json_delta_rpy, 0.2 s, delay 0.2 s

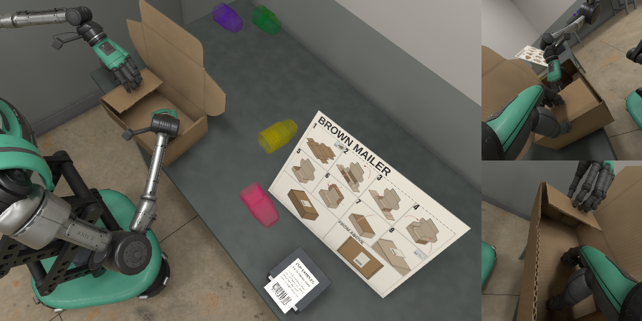R 421 -60 836, 1 1 -100, 35 94 1, 85, tips 15 -4 125, 21 94 125, 4 98 125, -13 97 122, -27 96 107. L 402 126 926, 4 -20 -98, -17 96 -20, 44, tips 16 -27 126, 20 -83 127, 4 -88 125, -13 -93 122, -28 -94 108. Base. Camera 213 -692 1794, 32 37 -87, 78 -62 2

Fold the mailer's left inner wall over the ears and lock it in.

{"right": {"grip": 0.72}, "left": {"grip": 0.80, "thumb": {"thumb_x": -0.1, "thumb_y": 20.0, "thumb_z": -2.0}, "index": {"index_x": 0.1, "index_y": -14.1, "index_z": -0.8}, "middle": {"middle_x": 0.0, "middle_y": -12.0, "middle_z": -0.6}, "ring": {"ring_x": 0.0, "ring_y": -10.7, "ring_z": 0.1}, "little": {"little_x": 0.1, "little_y": -6.3, "little_z": -1.3}}}
